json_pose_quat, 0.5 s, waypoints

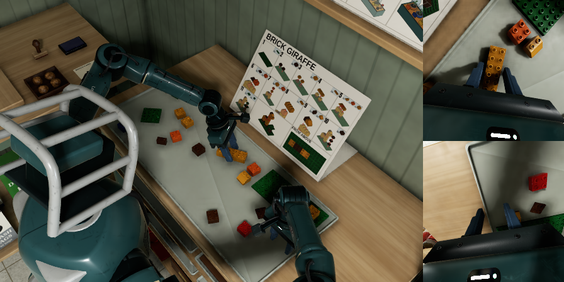R 449 -173 72, -1 0 -100, -10 100 0, 43. L 538 176 27, 20 -28 -94, -82 -58 0, 43. Base. Camera -1 -532 1140, 35 54 -77, 83 -55 -1
{"right": {"position": [0.449, -0.173, 0.072], "rotation": [0.005, 0.050, -0.999, -0.001], "gripper": 0.043}, "left": {"position": [0.538, 0.176, 0.027], "rotation": [0.082, 0.875, -0.452, 0.155], "gripper": 0.043}, "base": [0.000, 0.000, 0.000]}

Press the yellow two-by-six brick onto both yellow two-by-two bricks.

{"right": {"position": [0.449, -0.173, 0.073], "rotation": [0.004, 0.055, -0.998, -0.003]}, "left": {"rotation": [0.082, 0.874, -0.453, 0.155], "gripper": 0.000}}
